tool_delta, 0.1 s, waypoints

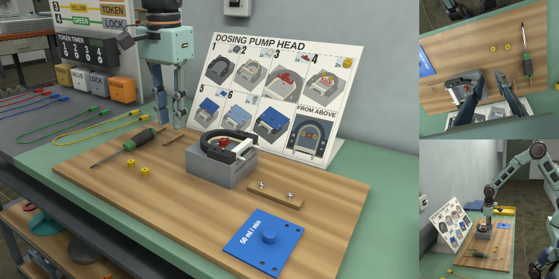R -83 250 596, 1 100 1, -82 0 57, 32. Base. Camera 1191, 0 45 89, 100 0 0

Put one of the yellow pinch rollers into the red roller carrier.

R515526509500501500500 B500500500
